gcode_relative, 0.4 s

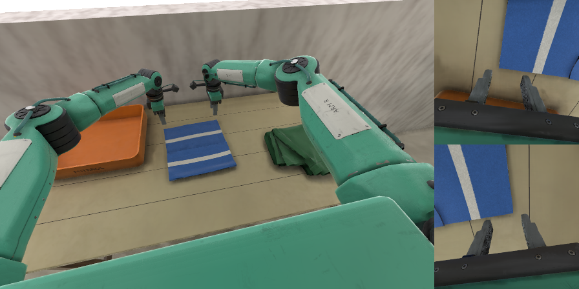R 786 -137 96, 0 0 -100, 100 7 0, 46. L 772 117 94, 0 0 -100, -100 -5 0, 46. Base. Head -12 52. Camera 131 -16 658, 60 -13 -79, -21 -98 0

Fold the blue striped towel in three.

T1 G91 G1 X1.5 Y0.1 Z-40.8 A-0.4 B2.3 C0.0 S46.0
T2 G91 G1 X0.8 Y1.0 Z-40.7 A-0.2 B2.4 C0.5 S45.9
